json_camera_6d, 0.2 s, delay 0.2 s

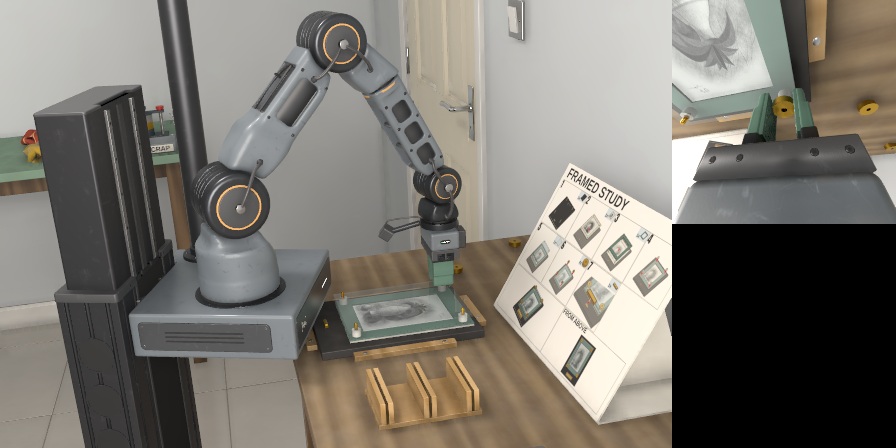R 202 99 1667, 8 94 33, -13 -32 94, 24. Base. Camera 711, -8 -94 -33
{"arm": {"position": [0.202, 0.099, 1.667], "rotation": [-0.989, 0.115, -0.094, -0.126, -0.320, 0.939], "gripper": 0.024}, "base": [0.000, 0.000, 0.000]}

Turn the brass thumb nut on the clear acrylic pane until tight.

{"arm": {"position": [0.203, 0.099, 1.667], "rotation": [-0.710, -0.179, 0.681, 0.700, -0.287, 0.654], "gripper": 0.000}, "base": [0.000, 0.000, 0.000]}
